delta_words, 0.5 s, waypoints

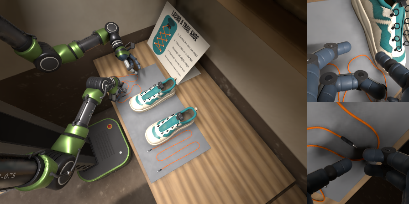R -206 763 389, 4 100 -1, -37 1 -93, 14, tips 0 -16 129, 12 15 131, -12 15 130. L -95 674 512, 60 70 -38, -10 -41 -91, 15, tips 0 34 145, 12 -18 147, -12 21 97. Base. Camera 800, 0 91 41, 100 0 0

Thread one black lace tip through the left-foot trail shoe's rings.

R right 10 down 28 away 2 tipnear 2 ccw 2 tipright 2 open 1t500499500i500500500m500500500 L right 0 close 1t500500500i500501500m500500500 B500500500
